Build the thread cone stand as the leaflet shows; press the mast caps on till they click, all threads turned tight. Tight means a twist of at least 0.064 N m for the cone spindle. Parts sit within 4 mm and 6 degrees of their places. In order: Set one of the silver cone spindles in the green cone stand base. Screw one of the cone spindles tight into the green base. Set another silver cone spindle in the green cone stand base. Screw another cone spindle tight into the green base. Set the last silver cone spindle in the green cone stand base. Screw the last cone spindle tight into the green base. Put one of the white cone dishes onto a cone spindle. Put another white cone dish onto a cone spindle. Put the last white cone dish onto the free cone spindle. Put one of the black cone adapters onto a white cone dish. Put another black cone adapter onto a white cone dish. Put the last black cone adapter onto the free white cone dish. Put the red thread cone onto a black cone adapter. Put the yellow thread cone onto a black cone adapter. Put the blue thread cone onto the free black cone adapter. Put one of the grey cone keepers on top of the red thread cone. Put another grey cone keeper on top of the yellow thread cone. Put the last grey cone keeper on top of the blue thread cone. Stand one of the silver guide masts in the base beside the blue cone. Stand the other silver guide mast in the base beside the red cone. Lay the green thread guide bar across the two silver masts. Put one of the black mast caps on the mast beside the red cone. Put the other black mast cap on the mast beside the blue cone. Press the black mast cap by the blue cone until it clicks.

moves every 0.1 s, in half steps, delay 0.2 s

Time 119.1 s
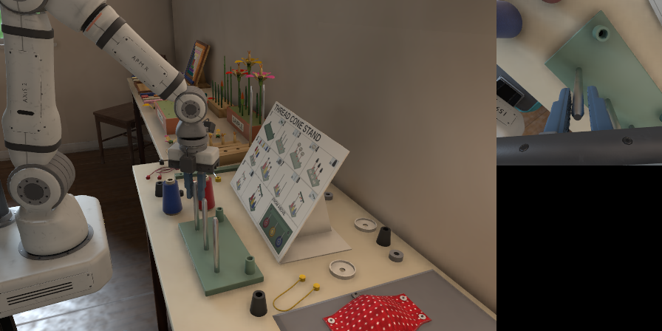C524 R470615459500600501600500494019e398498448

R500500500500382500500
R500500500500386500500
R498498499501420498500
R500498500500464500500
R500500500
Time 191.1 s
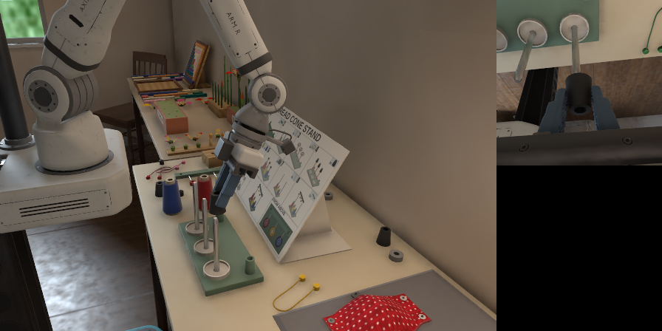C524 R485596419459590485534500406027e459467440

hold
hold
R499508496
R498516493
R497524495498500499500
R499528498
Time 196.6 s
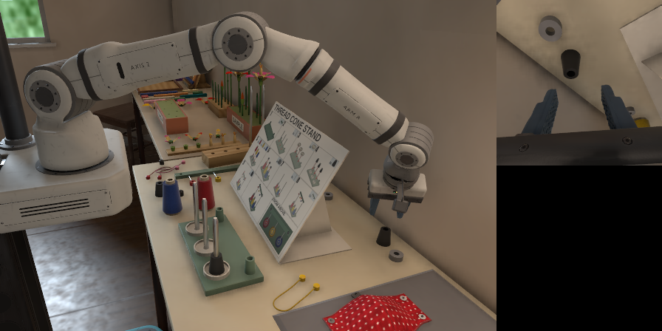C524 R585621450507590543402499518050e499527439

R501508502
hold
hold
R500512500
R498528499
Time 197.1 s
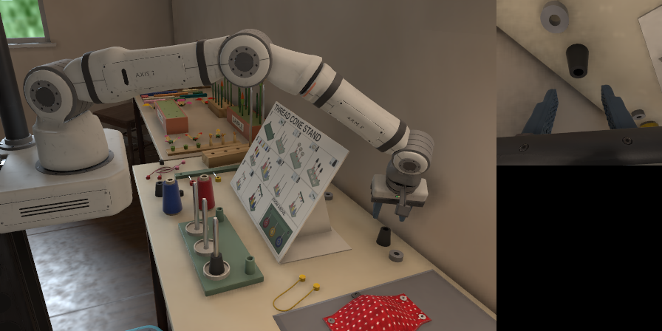C524 R587624452508590543402500518050e500529439

R498548499
R499556498
R499554498
R500540500
R500520500
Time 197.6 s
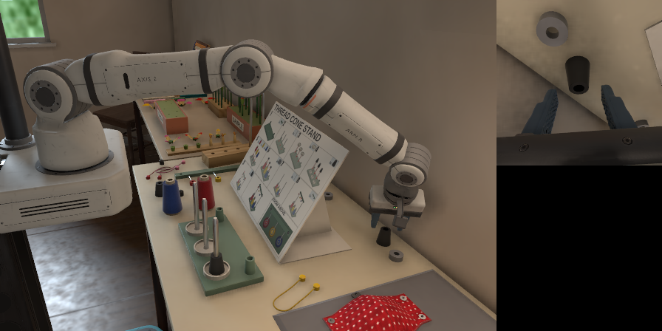C524 R586634452508590543402500517050e501538439

R500506500
hold
R498500499500500500470
hold
hold
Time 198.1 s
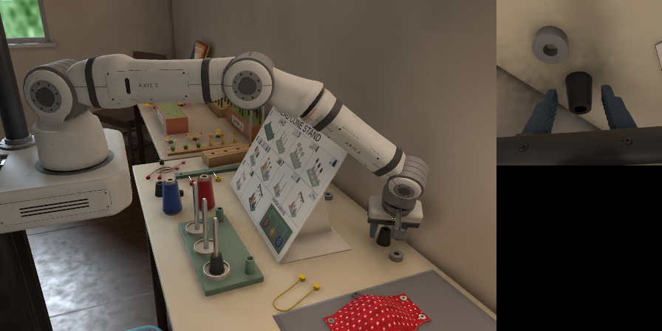C524 R586638452508590543402500518048e502540439

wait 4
R500498500500500500492
hold
hold
R500500500
hold
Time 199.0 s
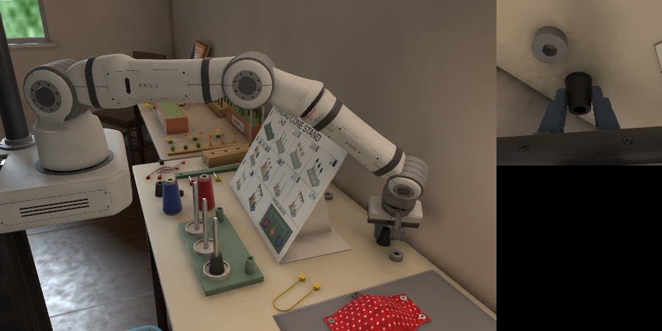C524 R587638452508590543402500518028e502540439

hold
R500484500
R497464495500496500500
R483438478500486500500
R467424457500474500500
R446420436500464500500
R430430425499456502500
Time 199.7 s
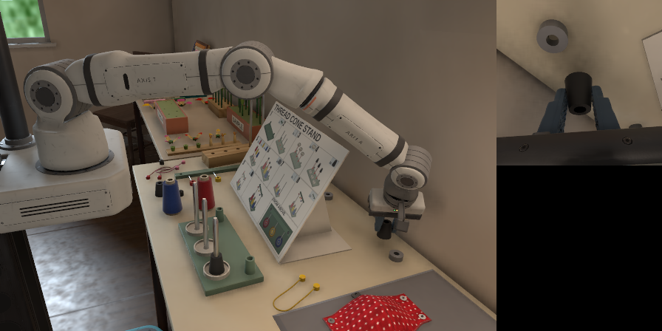C524 R584627448504590544400501509028e500531437

R417440421499450502500
R411446421499444502500
R403450427499440502500
R396454434499438502500
R390458442499436502500
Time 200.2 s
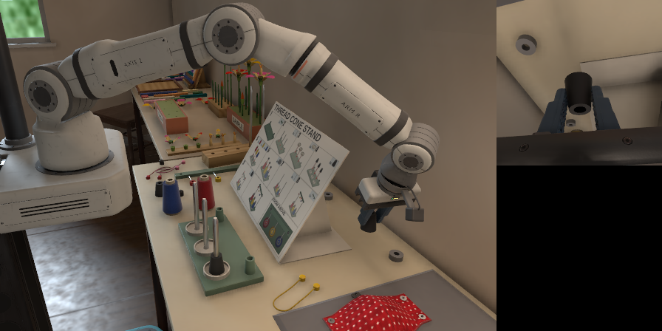C524 R563612429486590541406501465028e493514428

R385458451501434502500
R382460461499434502500
R379464471499434502500
R377468485499432502500
R378470497499432502500
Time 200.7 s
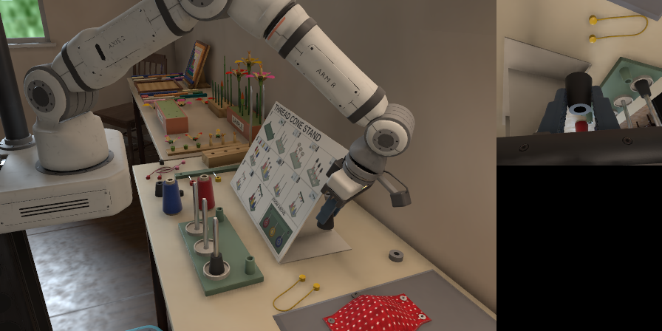C524 R534602417466590527439500421028e483495426

R378472510499434502500
R379474523500436500500
R382480534500440500500
R386484546499442502500
R391488558499446502500
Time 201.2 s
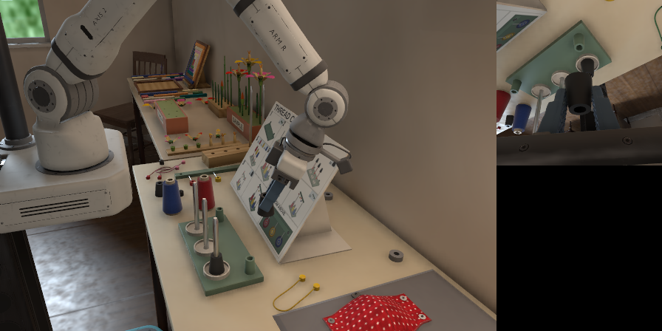C524 R501595421457590502495500400028e468475435

R398492564500452500500
R410500565500460500500
R426506559500470500500
R453512545501480502500
R474514526501490502500
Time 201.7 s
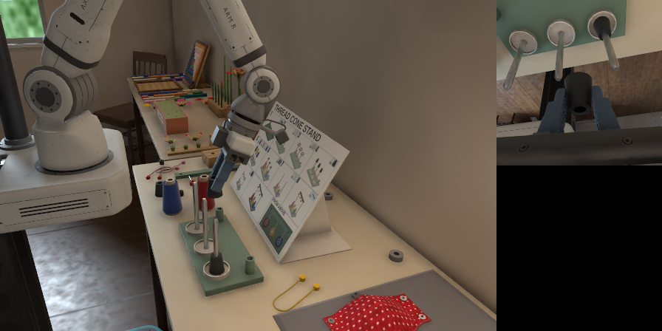C524 R480595435459590487529499404028e455463448

R488512511502496501500
R497504503
hold
hold
R502508499
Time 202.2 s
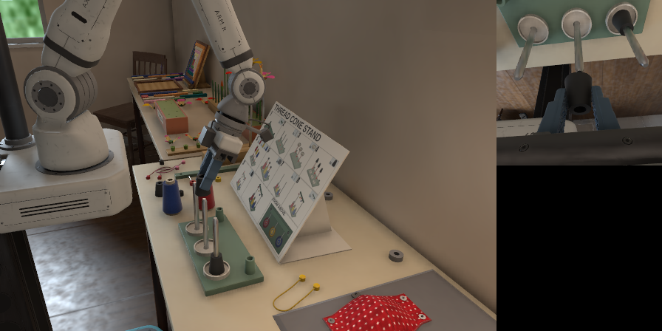C524 R476597439459590485534500406028e455463451

R502518499498500499500
R502524499
R502528499
R501536498
R500548500
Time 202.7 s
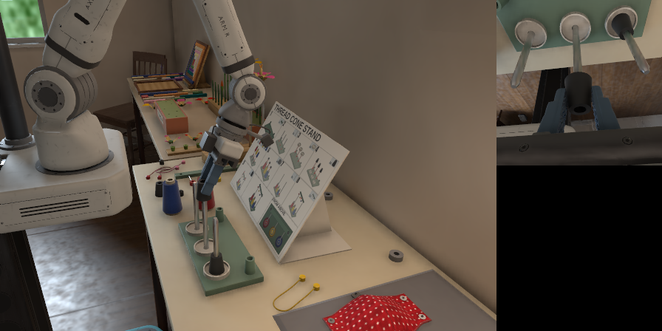C524 R477601439459590485534499406028e459466450

R500560500
R500570500
R500574500
R500574500
R500572500
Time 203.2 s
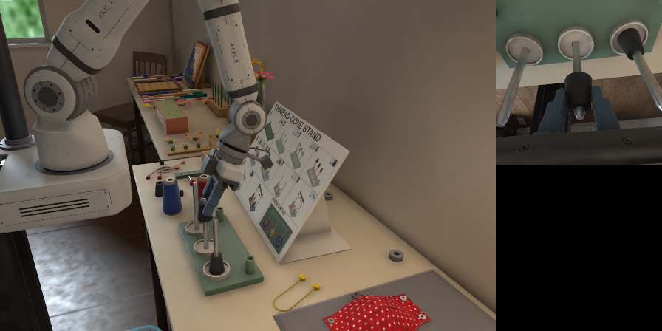C524 R477617439459590485534499406028e472476450

R500568500
R500554500
R499536502
R499518502
hold
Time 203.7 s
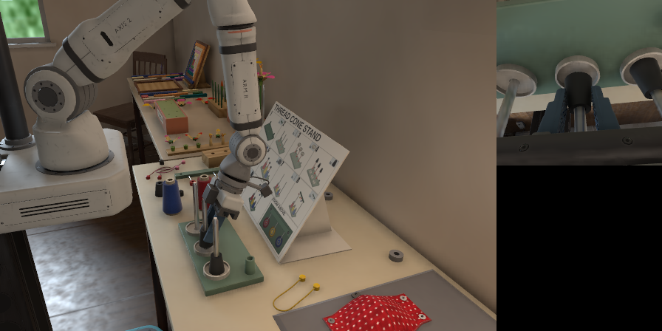C524 R477632439459590485534499406028e483488449

hold
hold
hold
R498500499500500500511
hold
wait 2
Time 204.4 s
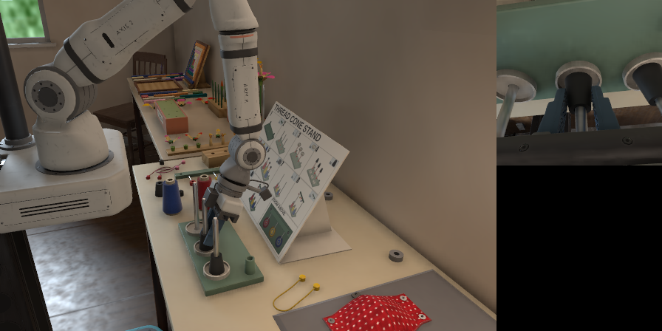C524 R477633439459590485534499406034e483489449

hold
hold
R501482498
R502464501
R507440504
R513428512500498500511
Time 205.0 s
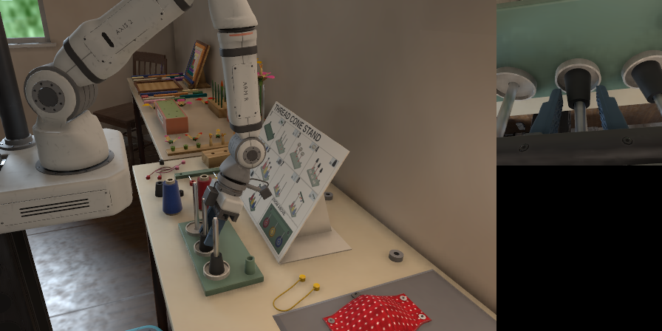C524 R477630439459590485534499406039e481486449

R529424527
R544428548499496502500
R555438577499496502500
R552450601500496500500
R534464618500496500500
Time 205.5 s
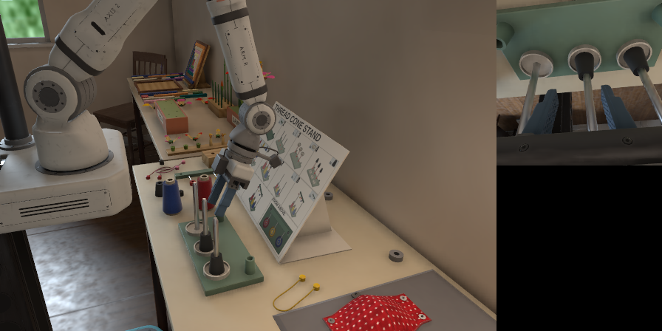C524 R487611451459590483536499407050e471475457

R513474627500494500500
R485484629502494501500
R463492627502494501500
R440498618502494501500
R424502609500494500500
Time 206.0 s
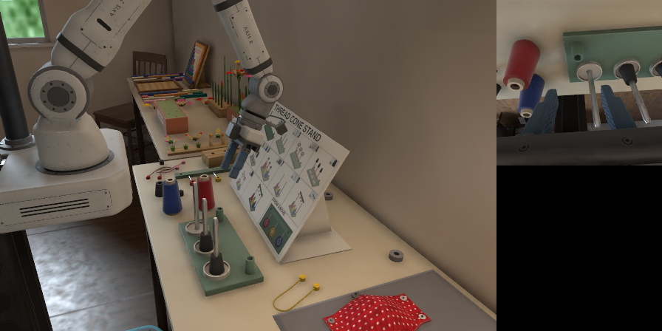C524 R486605480460590481541499409050e465473475

R407508596500494500500
R396512584502494501500
R389516572502496501500
R384522562502496501500
R380532548502496501500
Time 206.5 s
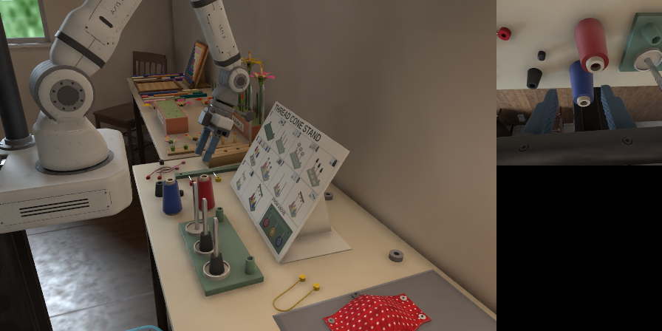C524 R464607504461590479546499411050e453471492

R379540535502496501500
R396552521500496500500
R417560511
R451556504
R477542500
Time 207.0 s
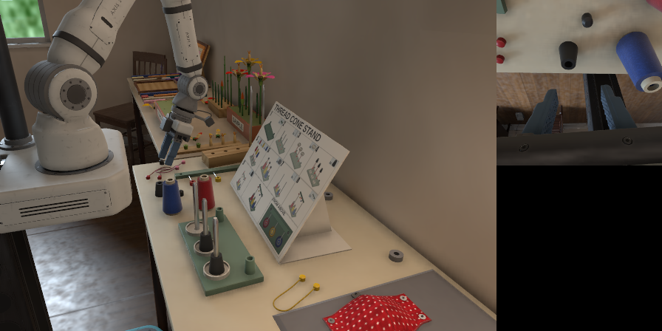C524 R436618513463590478550499413050e445476508

R494522498502500501500
hold
hold
hold
R502508501
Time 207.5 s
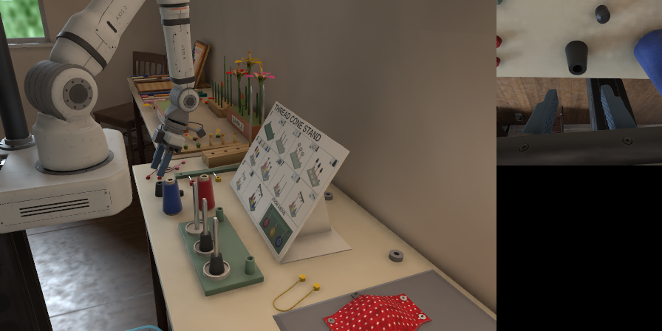C524 R433624513462590478550500413050e446480513

R503520503
R505534506
R506542508
R505544506
R503544503
R501536498
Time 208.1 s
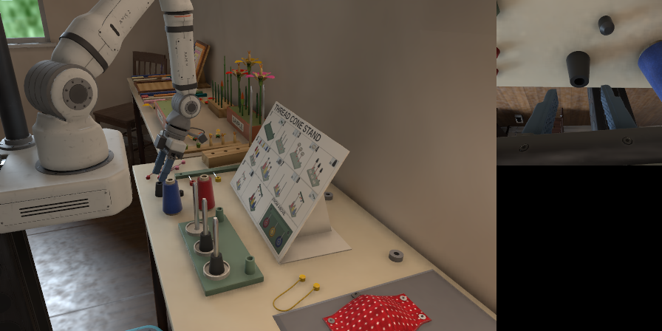C524 R435631514462590478550500413050e450488518

R499526498
R500514500
hold
hold
R500498500500500500470
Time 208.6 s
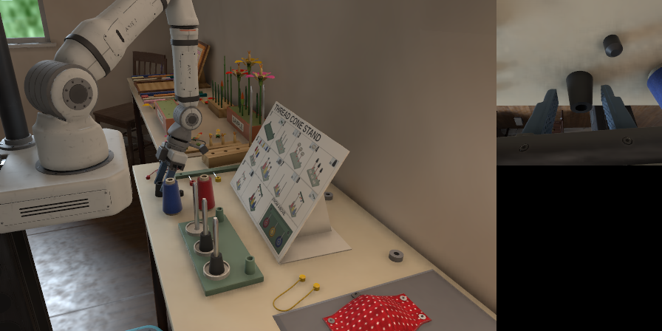C524 R435638515462590478550500413050e452493521

hold
hold
hold
hold
hold
